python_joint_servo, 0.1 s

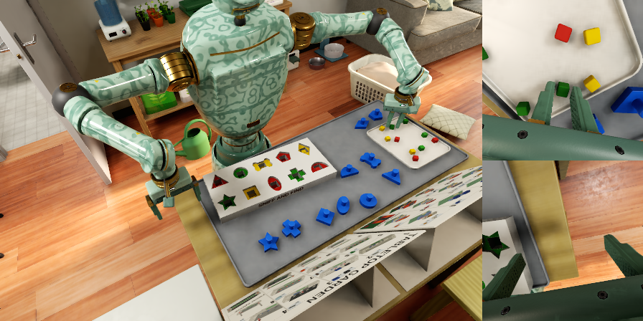R joints 151 73 -146 116 -110 91 -172, 439 -399 122, 0 0 -100, 1 -100 0, 110. L joints 87 80 -89 103 111 -91 5, 449 458 32, 0 0 -100, -72 -70 0, 23. Torso joints 218. Base. Camera 959 -399 789, -63 26 -73, 46 88 -9
right.servo_j([2.632, 1.283, -2.543, 2.018, -1.924, 1.587, -3.009])
right.gripper.move(0.110)
left.servo_j([1.520, 1.403, -1.550, 1.806, 1.930, -1.583, 0.084])
left.gripper.move(0.023)
torso.move(0.218)
base.move(0.000, 0.000, 0.000)

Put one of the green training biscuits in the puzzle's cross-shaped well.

left.servo_j([1.519, 1.404, -1.551, 1.805, 1.930, -1.581, 0.082])
left.gripper.move(0.020)
